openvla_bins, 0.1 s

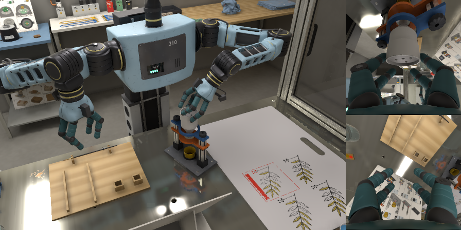R -249 63 783, 4 82 57, 60 -47 65, 41, tips 19 -28 131, 19 29 131, -19 29 131, -19 -28 131. L 49 -15 996, -61 71 34, 19 55 -81, 61, tips 19 38 131, 19 -39 131, -19 -24 130, -19 23 129. Base. Camera 794, -4 -82 -57

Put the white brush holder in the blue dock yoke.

128 128 128 128 128 128 92 128 128 128 128 128 128 128 128 128 128 128 128 128 132 131 128 128 128 105 128 128 128 128 128 128 128 128 128 128 128 128 128 128 128
